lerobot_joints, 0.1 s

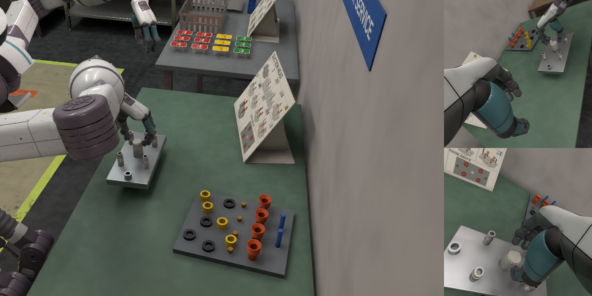R joints 138 5 -97 121 71 -100 126, 521 190 148, 1 0 -100, 98 -19 1, 42, tips 16 27 152, 36 88 154, 9 92 155. L joints 104 109 -53 110 126 -78 -39, 453 578 303, 0 0 -100, -71 71 0, 50, tips 21 -23 153, 30 -93 155, 6 -94 154. Torso joints 376. Base. Camera 888 -951 981, -6 80 -59, 99 12 6
{"right_j1.pos": 137.7, "right_j2.pos": 5.0, "right_j3.pos": -96.5, "right_j4.pos": 121.3, "right_j5.pos": 71.0, "right_j6.pos": -99.8, "right_j7.pos": 126.1, "right_grip.pos": 36, "right_thumb_x.pos": 15.6, "right_thumb_y.pos": 27.3, "right_thumb_z.pos": 152.2, "right_index_x.pos": 35.5, "right_index_y.pos": 88.5, "right_index_z.pos": 153.9, "right_middle_x.pos": 8.8, "right_middle_y.pos": 91.6, "right_middle_z.pos": 154.6, "left_j1.pos": 104.2, "left_j2.pos": 109.3, "left_j3.pos": -53.0, "left_j4.pos": 110.0, "left_j5.pos": 126.3, "left_j6.pos": -78.4, "left_j7.pos": -39.5, "left_grip.pos": 42, "left_thumb_x.pos": 21.3, "left_thumb_y.pos": -23.0, "left_thumb_z.pos": 153.2, "left_index_x.pos": 29.7, "left_index_y.pos": -92.8, "left_index_z.pos": 154.6, "left_middle_x.pos": 6.0, "left_middle_y.pos": -93.6, "left_middle_z.pos": 154.3, "t1.pos": 375.9, "forward.pos": 0.0, "left.pos": 0.0, "turn_left.pos": 0.0}

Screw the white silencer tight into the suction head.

{"right_j1.pos": 140.0, "right_j2.pos": 7.4, "right_j3.pos": -94.9, "right_j4.pos": 120.3, "right_j5.pos": 72.9, "right_j6.pos": -98.6, "right_j7.pos": 121.6, "right_grip.pos": 40, "right_thumb_x.pos": 20.2, "right_thumb_y.pos": 24.4, "right_thumb_z.pos": 153.5, "right_index_x.pos": 33.5, "right_index_y.pos": 91.5, "right_index_z.pos": 154.9, "right_middle_x.pos": 8.8, "right_middle_y.pos": 92.6, "right_middle_z.pos": 154.6, "left_j1.pos": 104.1, "left_j2.pos": 109.2, "left_j3.pos": -53.0, "left_j4.pos": 110.0, "left_j5.pos": 126.2, "left_j6.pos": -78.3, "left_j7.pos": -39.3, "left_grip.pos": 41, "left_thumb_x.pos": 21.3, "left_thumb_y.pos": -23.1, "left_thumb_z.pos": 153.2, "left_index_x.pos": 29.7, "left_index_y.pos": -92.8, "left_index_z.pos": 154.7, "left_middle_x.pos": 6.0, "left_middle_y.pos": -93.6, "left_middle_z.pos": 154.3, "t1.pos": 376.5, "forward.pos": 0.1, "left.pos": 0.2, "turn_left.pos": 0.0}
